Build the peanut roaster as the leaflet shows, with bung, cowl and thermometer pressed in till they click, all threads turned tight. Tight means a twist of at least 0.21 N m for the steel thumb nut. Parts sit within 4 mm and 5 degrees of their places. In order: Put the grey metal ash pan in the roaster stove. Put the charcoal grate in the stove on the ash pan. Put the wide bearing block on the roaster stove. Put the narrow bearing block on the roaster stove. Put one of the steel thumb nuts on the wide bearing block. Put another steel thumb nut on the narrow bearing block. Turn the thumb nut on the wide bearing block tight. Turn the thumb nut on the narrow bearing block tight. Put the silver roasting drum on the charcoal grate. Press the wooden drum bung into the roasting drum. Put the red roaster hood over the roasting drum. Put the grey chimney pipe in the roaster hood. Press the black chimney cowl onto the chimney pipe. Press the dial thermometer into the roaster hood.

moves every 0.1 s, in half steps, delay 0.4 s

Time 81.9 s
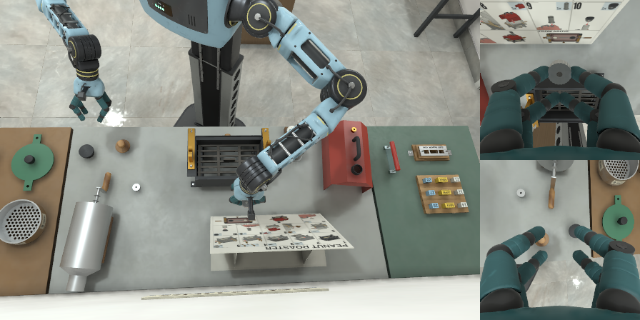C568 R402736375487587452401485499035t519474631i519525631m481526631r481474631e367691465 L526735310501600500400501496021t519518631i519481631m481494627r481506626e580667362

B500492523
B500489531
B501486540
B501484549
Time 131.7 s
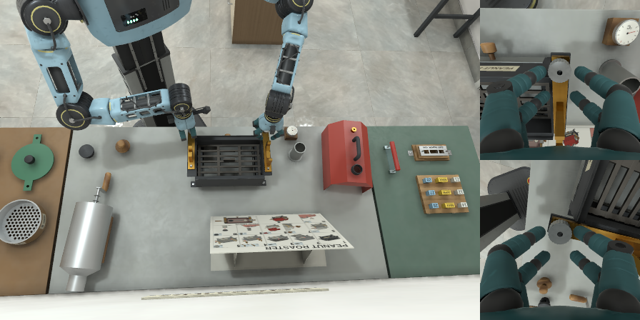C568 R474766377500600499542499409033t518475631i519524631m481523630r481477630e399715366 L548766378500600500599500516033t518525631i519476631m481477631r481523630e556681448

hold
Lm500501500
Rt500507500i500493500m500494500r500507500 Lt500492500i500507500m500507500r500493500
R498498501501502502500t500512500i500488500m500487500r500512500 Lt500487500i500512500m500513500r500489500
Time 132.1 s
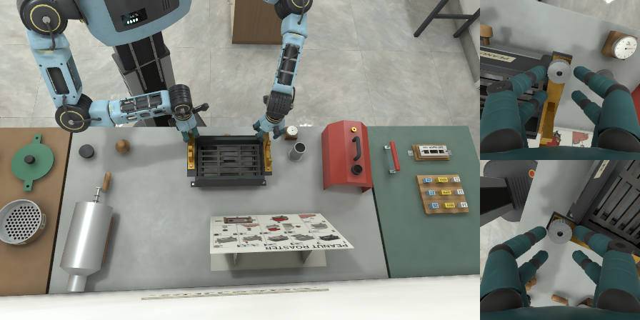C568 R474766377500600499550499413033t518476631i519524631m481525631r481475631e399715365 L549766378500600500597500526033t518524631i519476631m481475631r481524631e556681448

Rt500512500i500488500r500512500 L496498501499502498500i500512500r500488500
R498498501t500506497i500490496m500490496r500509496 Lt500495498i500508497m500507498r500494498
R498500501502502499500t500514493i500476488m500481490r500519490 Lt500487492i500522489m500516491r500484491
Rt500522487i500464478m500473481r500527482 Lt500478487i500533480m500526483r500475484
R498498501500504500500t500522489i500466480m500478485r500523486 L497498500500504500500t500476488i500534481m500524484r500476485
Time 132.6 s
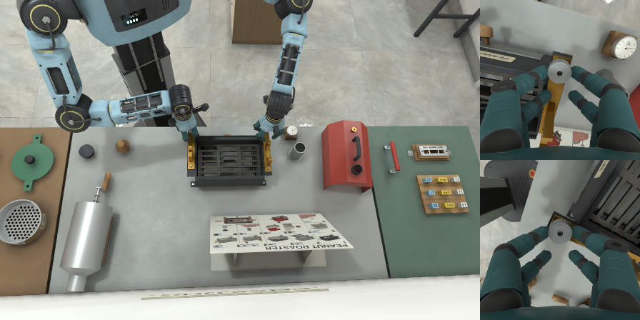C568 R474766377499600500550500413023t518481632i519520632m481515631r481484631e399715365 L549766378500600500597500525023t518518633i519480632m481485631r481516631e556681448

R497496503500512500500t500525488i500464480m500479487r500521487 L496496501500512500500t500474488i500535480m500520487r500480488
R497496505500524500500t500525489 L493496501500524500500t500475489
R495496509499546498500 L490496500500546500500
R495496512499564498500e495514525 L487496500500564500500e501490492
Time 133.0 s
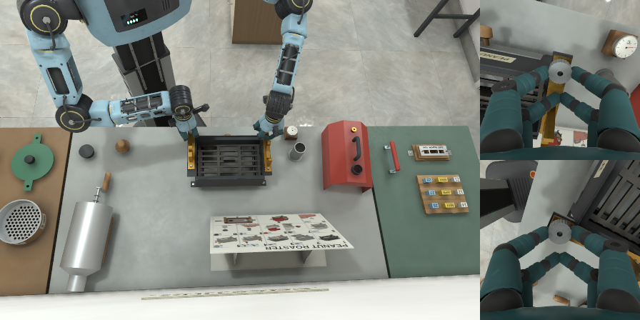C568 R474766377500600500548501412021t518481630i519518631m481505626r481494626e399715366 L548766378500600500597500524020t518518630i519482631m481495626r481506625e556681449

R496496514500576500500 L484496503500576500500
R495498512500572500500 L485496504500574500500
R496498508500550500500 L490496503500550500500
L494496502499526498500
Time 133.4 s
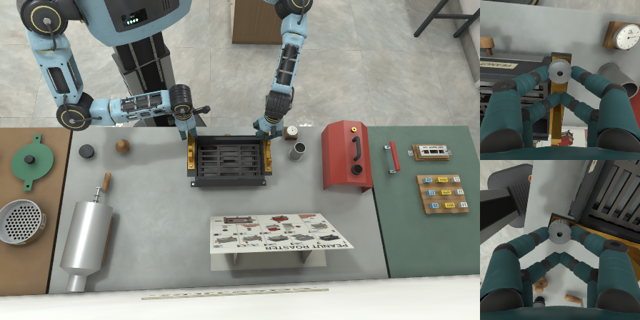C568 R474766378500600500526500404020t518482630i519519631m481505626r481494626e398716369 L547766378500600499600500501020t519518630i519482631m481495626r481505626e556680448

R497498503
hold
hold
L498498501500500500500
